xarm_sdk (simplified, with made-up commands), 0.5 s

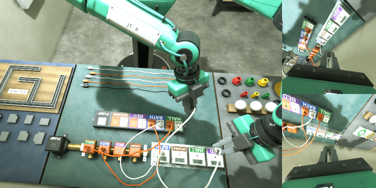R 659 195 252, 41 27 -87, -52 86 2, 12. L 776 277 240, 18 -44 -88, 92 40 -1, 12. Base. Camera 858 50 747, -44 -3 -90, -7 100 0
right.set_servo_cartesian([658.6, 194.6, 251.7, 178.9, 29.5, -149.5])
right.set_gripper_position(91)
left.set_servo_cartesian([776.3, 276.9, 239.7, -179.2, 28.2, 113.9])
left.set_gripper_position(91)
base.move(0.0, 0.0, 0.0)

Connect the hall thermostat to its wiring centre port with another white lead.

right.set_servo_cartesian([656.8, 195.3, 133.8, 180.2, 34.7, -150.3])
right.set_gripper_position(0)
left.set_servo_cartesian([775.0, 279.0, 136.3, -180.1, 35.6, 114.2])
left.set_gripper_position(0)
base.move(0.1, -0.1, 0.0)
